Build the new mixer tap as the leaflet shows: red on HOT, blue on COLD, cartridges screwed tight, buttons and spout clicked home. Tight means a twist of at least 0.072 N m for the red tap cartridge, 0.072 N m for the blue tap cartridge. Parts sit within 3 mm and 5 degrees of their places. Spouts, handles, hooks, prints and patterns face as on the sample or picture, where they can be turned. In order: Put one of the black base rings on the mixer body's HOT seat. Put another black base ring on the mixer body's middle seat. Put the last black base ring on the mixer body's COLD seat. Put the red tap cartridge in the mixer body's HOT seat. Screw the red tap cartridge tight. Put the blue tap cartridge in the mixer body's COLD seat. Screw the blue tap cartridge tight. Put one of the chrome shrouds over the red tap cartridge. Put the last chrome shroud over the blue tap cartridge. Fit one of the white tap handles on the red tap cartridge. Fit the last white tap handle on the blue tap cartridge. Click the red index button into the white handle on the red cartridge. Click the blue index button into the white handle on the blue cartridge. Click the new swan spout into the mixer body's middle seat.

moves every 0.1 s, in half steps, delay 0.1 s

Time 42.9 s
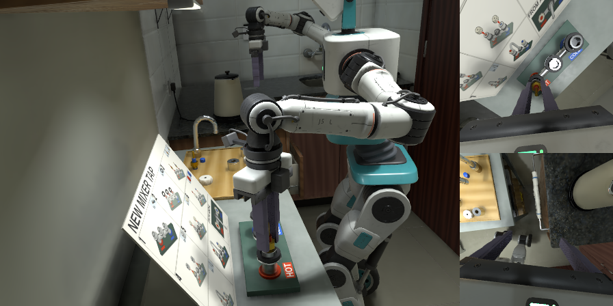C522 R521577636500600500519500598128e576525686 L509611404500600500561500579024e580558424

L503502497500608500500e500502500
L501502498500608500500
L501502498500610500500
L500502497500610500500
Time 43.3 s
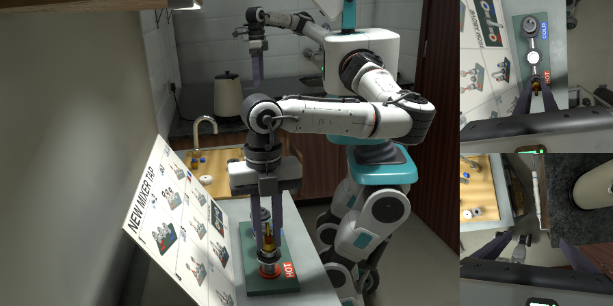C522 R521577636500600500519500598128e576525686 L509611404500600500600500499024e580558424

L500502497500602500500e502506501
L500502497502572501500
L500502497500542500500
L500502497500526500500
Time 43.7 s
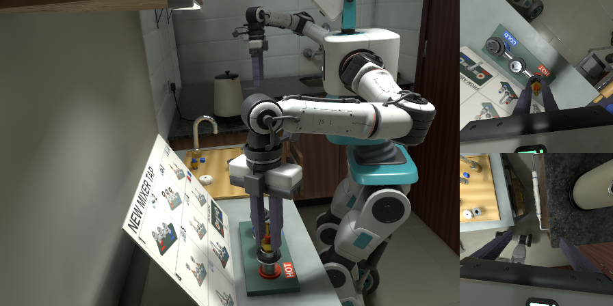C522 R521577636500600500519500598128e576525686 L509611404500600500581500441024e580558424

L500502497500524500500
L500502497500524500500
L500502497500522500511
L500502497500518500500
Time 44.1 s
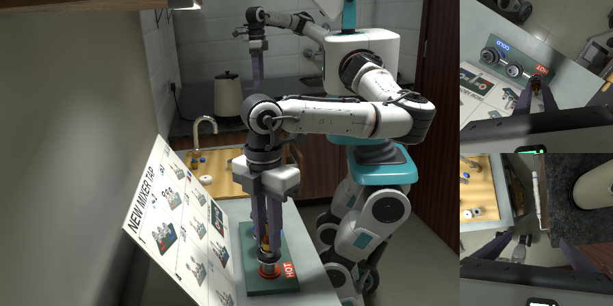C522 R521577636500600500519500598128e576525686 L509611404500600501568500426024e580558424

L500502497500514500500
L500502497500512500500
L500502497500512500500
L500502497500512500500
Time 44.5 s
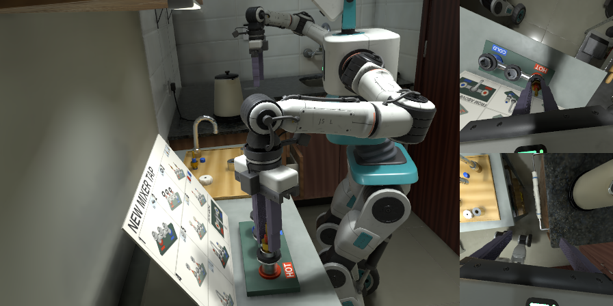C522 R521577636500600500519500598128e576525686 L509611404500600501558500418024e580557424

hold
L499498502499484502500
L499498502499460502500
L500500500500454500500
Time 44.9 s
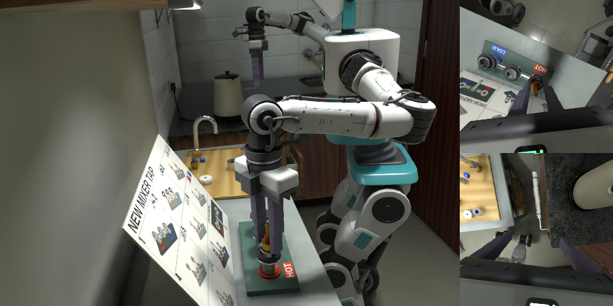C522 R521577636500600500519500598128e576525686 L509611404500600500557500418035e580557424

L500500500500460500500
L500500500500464500500
L500500500500464500500
L500500500500464500500e497504500
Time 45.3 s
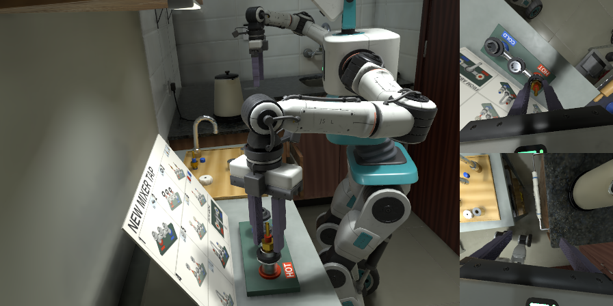C522 R521577636500600500519500598128e576525686 L509611404500600500580500440035e580557424

L500500500500460500500
L500500500500434500500
L500500500500412500500
L500500500500424500500e494506500
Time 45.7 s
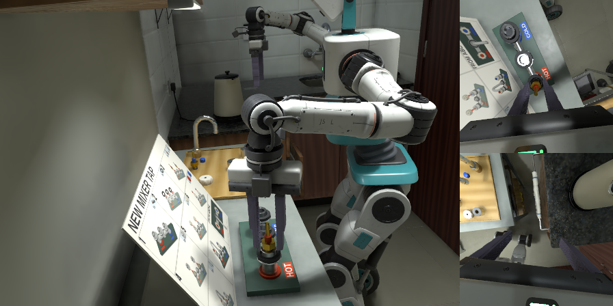C522 R521577636500600500519500598128e576525686 L509611404500600500598500483035e580558424

L500500500500448500500
L500500500500462500500
L500502500501464498500
L500500500500464500500
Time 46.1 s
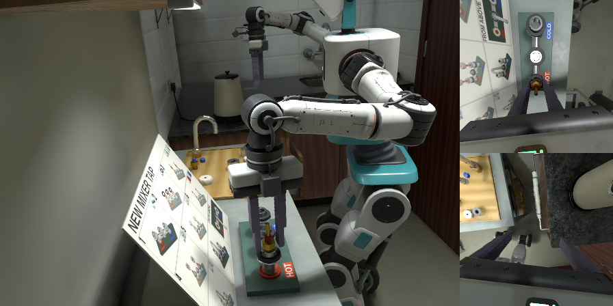C522 R521577636500600500519500598128e576525686 L509611404500600500598500519035e580558424

L500500500500460500500
L500500500500434500500
L500500500500406500500
L500500500500394500500e497506500
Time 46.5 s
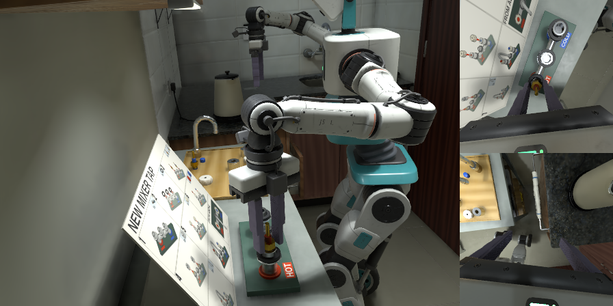C522 R521577636500600500519500598128e576525686 L509611404500600500579500562035e580558424

L500500500500398500500
L500500500500422500500
L500500500501448498500
L500500500501462498500
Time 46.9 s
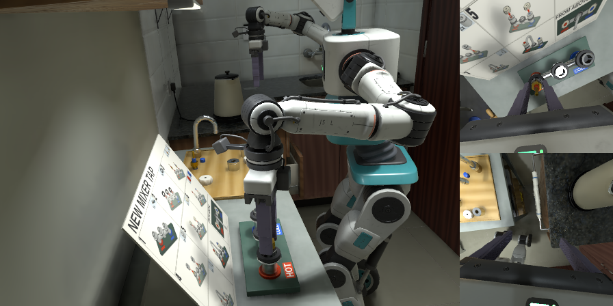C522 R521577636500600500519500598128e576525686 L509611404500600500524500597035e580559424

L500500500500466500500
L500500500500464500500
L500500500500458500500
L500500500500434500500e499508502
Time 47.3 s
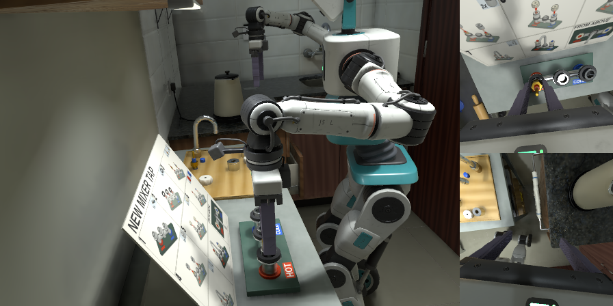C522 R521577636500600500519500598128e576525686 L509611404500600500495500600035e580558424

L500500500500412500500
L500500500500426500500
L502500501500450500500
L500500500500462500500
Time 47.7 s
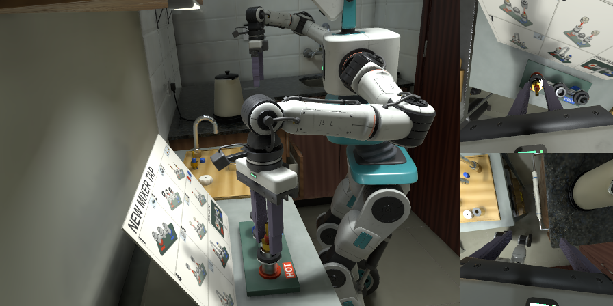C522 R521577636500600500519500598128e576525686 L509611404500600500448500585035e580559424

L500500500500464500500
L500500500500464500500
L500500500500460500500
L500500500500434500500e497506500
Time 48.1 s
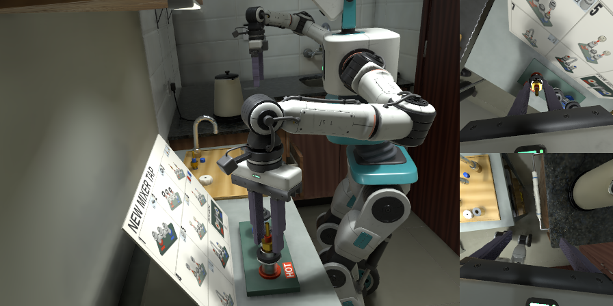C522 R521577636500600500519500598128e576525686 L509611404500600500423500564035e580559424

L500500500500412500500
L500500500500424500500
L500500500500448500500
L500500500500462500500
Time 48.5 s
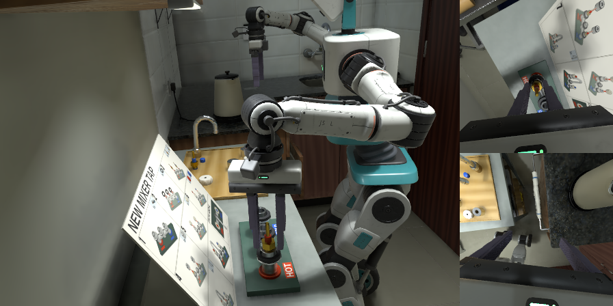C522 R521577636500600500519500598128e576525686 L509611404500600500401500515035e580559424

L500500500500464500500
L499500502500464500500
L499500502500460500500e494506500
L500500500500434500500
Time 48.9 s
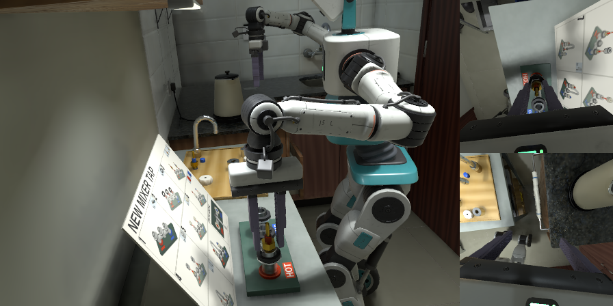C522 R521577636500600500519500598128e576525686 L509611404500600500401500486035e580559424

L501500498500408500500
L501500498500402500500
L500500500500410500486e497502500
L499500502500428500500
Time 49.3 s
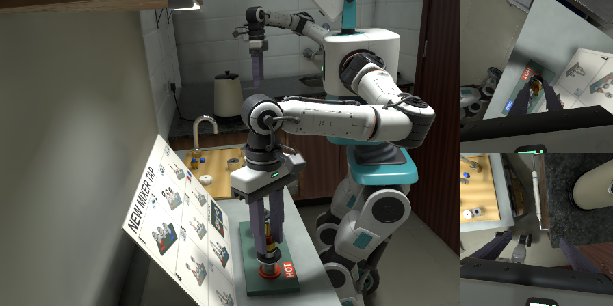C522 R521577636500600500519500598128e576525686 L509611404500600500430500428035e580559424

L500500500500446500500
L500500500500470500500
hold
hold
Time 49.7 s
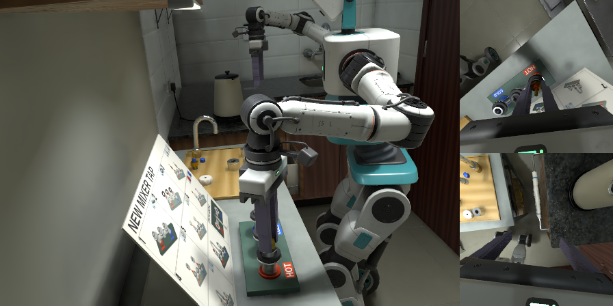C522 R521577636500600500519500598128e576525686 L509611404500600500458500409024e579560424

L500500500500502500496
hold
hold
L500500500500516500500
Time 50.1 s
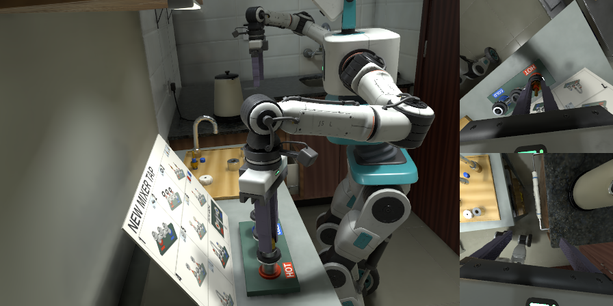C522 R521577636500600500519500598128e576525686 L509611404500600500457500410024e579560424

L500500500500536500500
L500500500500566500500e502506501
L500500500500594500500
L500500500502606501500
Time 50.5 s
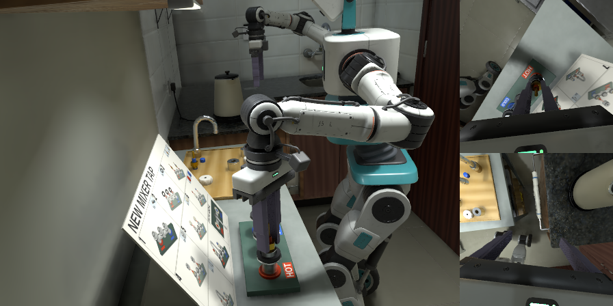C522 R521577636500600500519500598128e576525686 L509611404500600500427500432024e579560424

L500500500502608501500
L500500500500608500500e500500500
L500500500500610500500
L500500500500610500500
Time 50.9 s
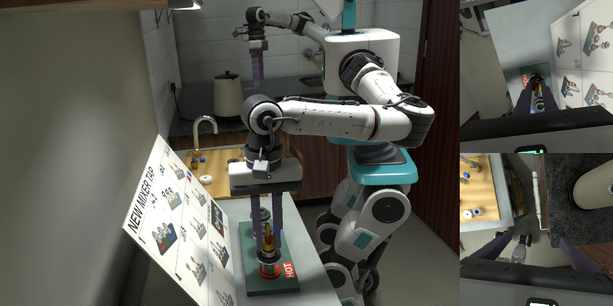C522 R521577636500600500519500598128e576525686 L509611404500600500400500508024e580559424

L500500500500608500500
L500500500500608500500e502504501
L503500500500610500500
L503500500500610500500
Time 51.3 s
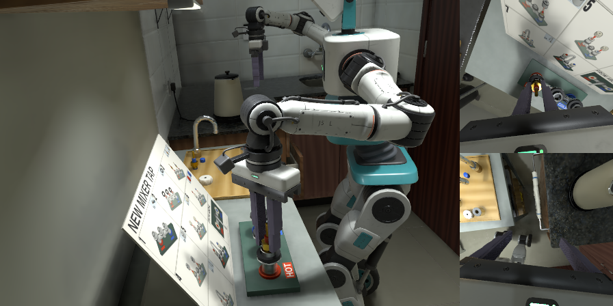C522 R521577636500600500519500598128e576525686 L509611404500600500439500579024e580559424

L503500500500608500500
L501500498500608500500e497502500
L501500498500608500500
L501500498500608500500
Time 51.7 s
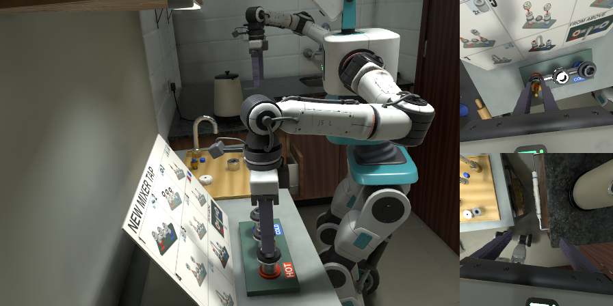C522 R521577636500600500519500598128e576525686 L509612404500600500517500599024e580559424

L501500498500610500500
L501500498500610500500e500502500
L501500498500608500500
L501500498500608500500
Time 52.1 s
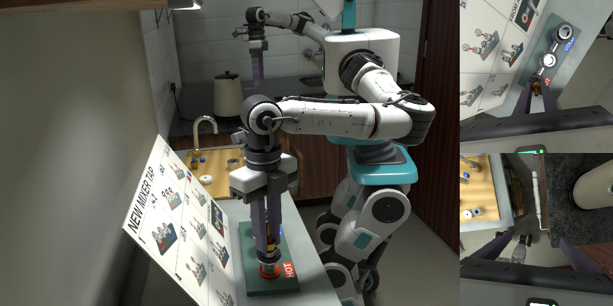C522 R521577636500600500519500598128e576525686 L509612404500600500578500562024e580558424

L503500497500608500500
L501500498500608500500e500500500
L500500497500610500500
L500500497500610500500
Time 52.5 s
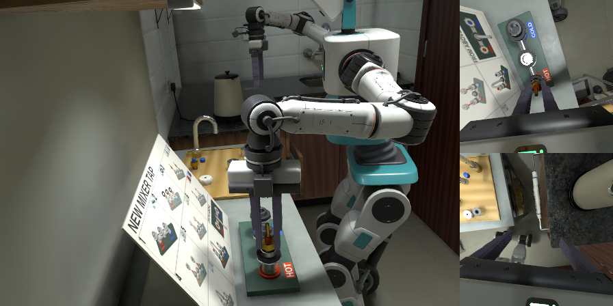C522 R521577636500600500519500598128e576525686 L509612404500600500599500485024e580558424

L500500497500604500511e497502500
L500500497500582500500
L500500497500554500500
L500500500501508498500
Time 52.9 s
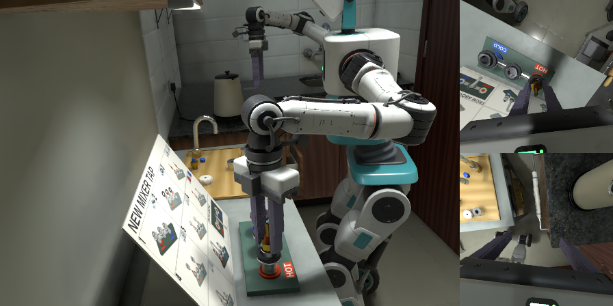C522 R521577636500600500519500598128e576525686 L509612404500600500558500419035e580558424

L500500500500462500500
L500500500500424500500
L500500500500400500500
L499498502500392500500e502506501
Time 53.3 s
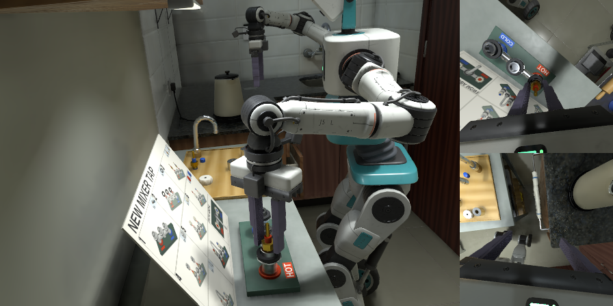C522 R521577636500600500519500598128e576525686 L509612404500600500583500445035e580557424

L500500500500392500500
L500500500500392500500
L500500500500392500500
L500500500500390500500e497504500
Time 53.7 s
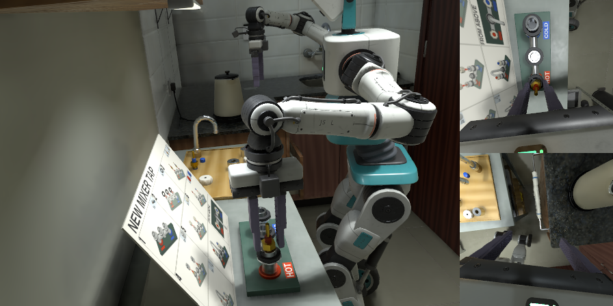C522 R521577636500600500519500598128e576525686 L509612404500600500599500513035e580558424

L500500500501390498500
L500500500501392498500
L500500500498392499500e497502500
L500500500500390500500
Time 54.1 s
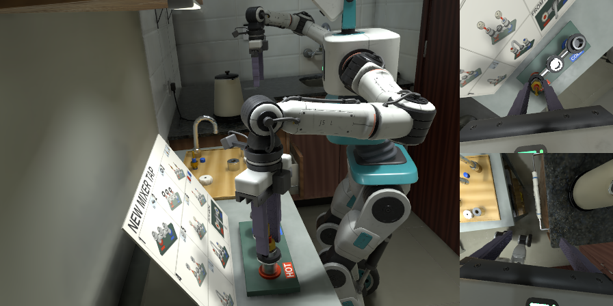C522 R521577636500600500519500598128e576525686 L509612404500600500548499588035e580558424

L500500500500390500500
L500500500500392500500e497504500
L500500500500392500500
L500500500500390500500
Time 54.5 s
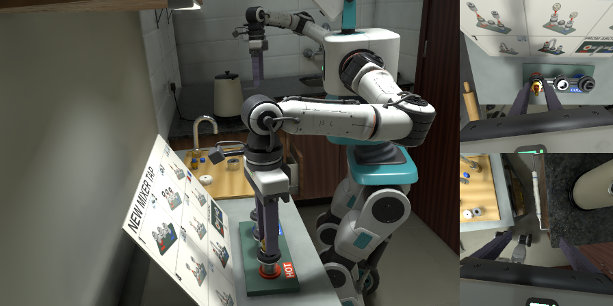C522 R521577636500600500519500598128e576525686 L509612404500600500468500595035e580559424

L500500500500390500500e497504500
L500500500501392498500
L500500500501392498500
L500500500500392500500
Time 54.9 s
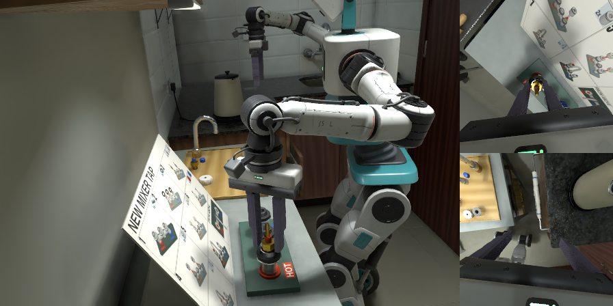C522 R521577636500600500519500598128e576525686 L509612404501600500408500540035e579559424

L500500500499392502500e504508501
L500500500500390500500
L500500500500392500500
L500500500500400500500e497504500
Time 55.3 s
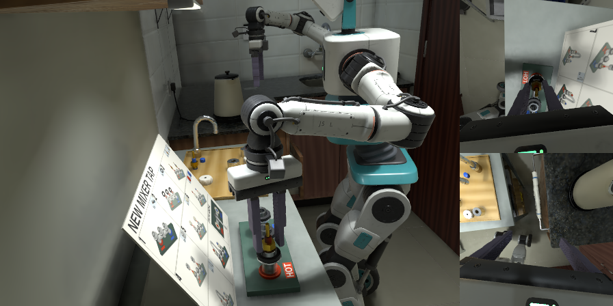C522 R521577636500600500519500598128e576525686 L509612403500600500409500459035e580560424

L500500500500410500486
L500500500500426500500
L500500500500446500500
L499500502500472500500
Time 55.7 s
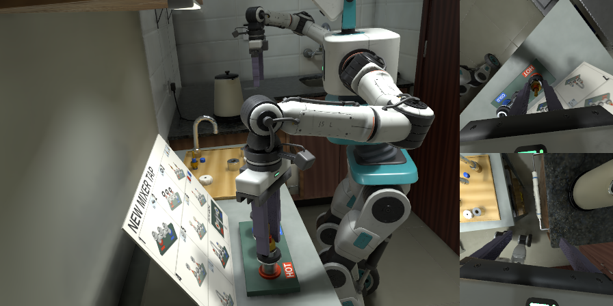C522 R521577636500600500519500598128e576525686 L509612403500600500446500416035e579560424

hold
hold
L500500500500500500500
L500500500500500500496
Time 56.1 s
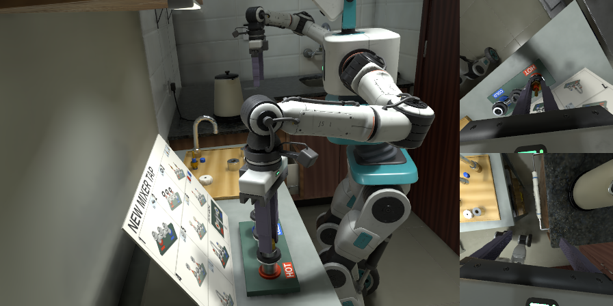C522 R521577636500600500519500598128e576525686 L509612404500600500457501410024e579560424

hold
hold
L498500499500516500500
L498500499500536500500
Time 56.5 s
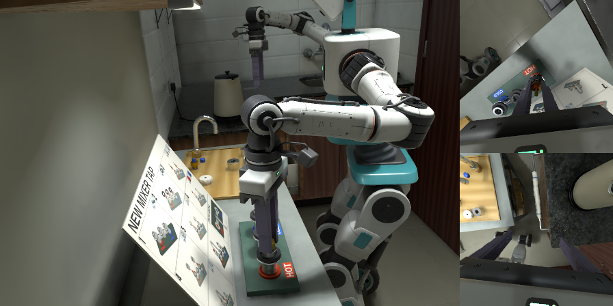C522 R521577636500600500519500598128e576525686 L509612404500600500456501410024e579560424

L498500499500566500500e502504501
L500500500500594500500
L500500500502606501500
L500500500502608501500
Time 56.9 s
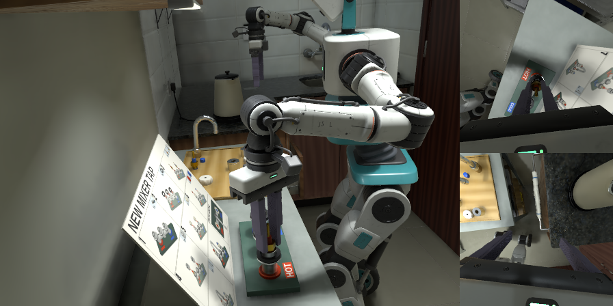C522 R521577636500600500519500598128e576525686 L509612404500600500414500448024e579560424

L500500500500610500500e497502500
L500500500500610500500
L502500501500608500500
L502500501500608500500
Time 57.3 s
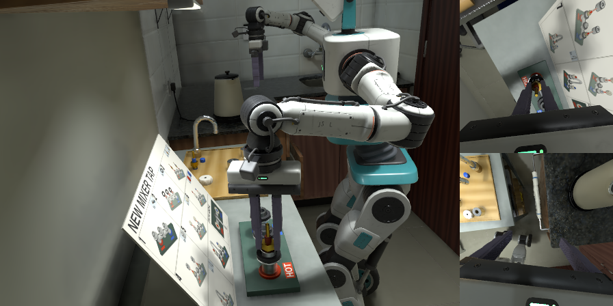C522 R521577636500600500519500598128e576525686 L509612404500600500404500529024e579559424

L502500501500610500500e500502500
L502500501500610500500
L503500500502608501500
L503500500502608501500
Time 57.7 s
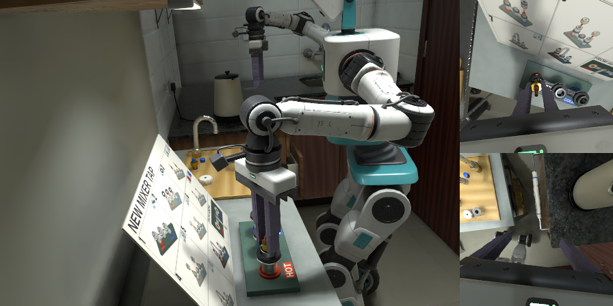C522 R521577636500600500519500598128e576525686 L509612404500600500457500590024e579559424

L503500500500608500500e500500500
L503500500500610500500
L503500500500610500500
L504500498500608500500e500502500
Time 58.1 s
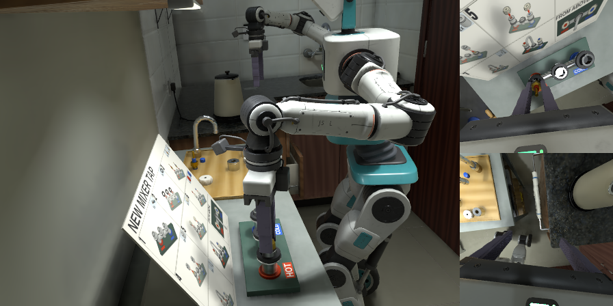C522 R521577636500600500519500598128e576525686 L509612404500600500528500596024e580558424

L503500497500608500500
L503500497500608500500
L503500497500608500500
L503500497500608500500e497504500
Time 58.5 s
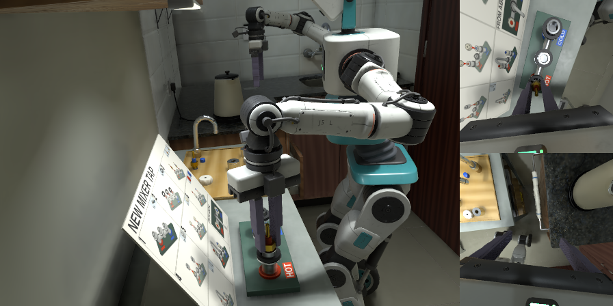C522 R521577636500600500519500598128e576525686 L509612404500600500589500545024e580558424

L501500496500610500500
L501500496500610500500
L501500496500608500500
L500500497500604500511
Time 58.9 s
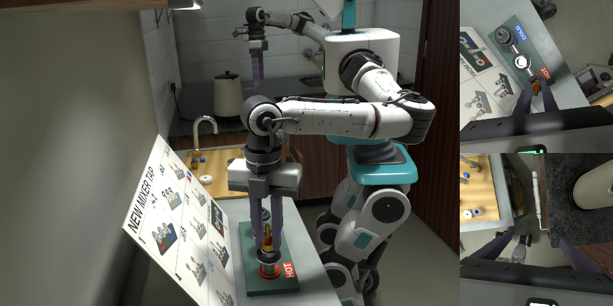C522 R521577636500600500519500598128e576525686 L509612404501600500589500454024e580558424

L500500497499582502500e500504500
L500500497502552501500
L500500497500506500500
L500500497500462500500
